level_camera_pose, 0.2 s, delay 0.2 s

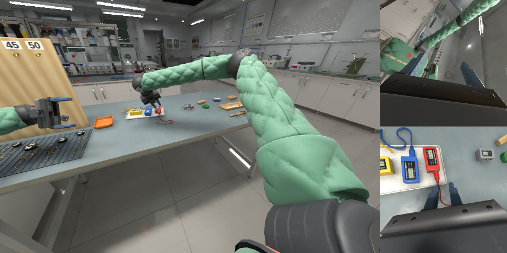R -222 318 812, 18 79 58, 90 -38 23, 26. L -459 205 441, 99 -12 -12, -6 -90 44, 90. Camera 419, 0 51 86, 100 -1 0
R444580453518579558590462523026 L385551360599488488494410544090

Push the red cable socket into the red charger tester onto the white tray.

R451571442519580557589462523090
